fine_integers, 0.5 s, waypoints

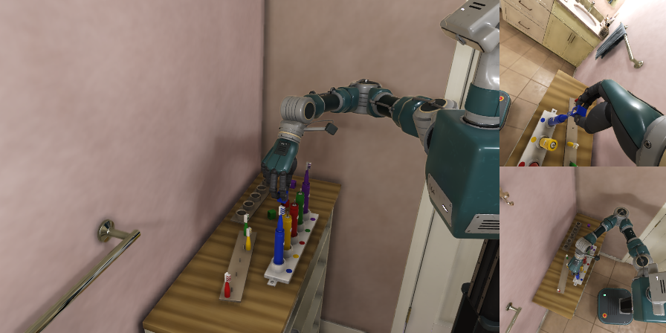R 425 -166 1128, 0 0 -100, 46 89 0, 14, tips 15 31 124, 25 59 125, 6 60 125, -10 42 56, -22 42 51. Base. Camera 489 792 1703, 2 -89 -46, -100 -3 1
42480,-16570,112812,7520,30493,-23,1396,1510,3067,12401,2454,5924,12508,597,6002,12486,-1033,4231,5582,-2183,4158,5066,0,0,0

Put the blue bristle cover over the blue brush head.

42386,-16400,112012,8033,30432,-12,0,1776,5489,11471,2192,4656,12027,537,4853,11942,-1055,4253,5562,-2123,4119,5102,-2,-13,3
